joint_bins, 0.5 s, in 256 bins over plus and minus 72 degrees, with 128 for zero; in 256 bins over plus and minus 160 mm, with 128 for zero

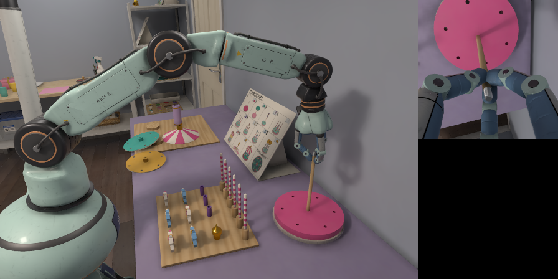R joints 23 49 52 3 66 28, 635 -273 227, 12 -5 -99, 61 -79 12, 2, tips 0 -9 145, 6 2 144, -10 8 146. Torso joints 304. Base. Camera 73 -747 616, 40 82 -42, 89 -46 -5

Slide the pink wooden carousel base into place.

128 124 136 128 125 128 34 128 128 128 129 128 129 127 127 128 128 128 128 128
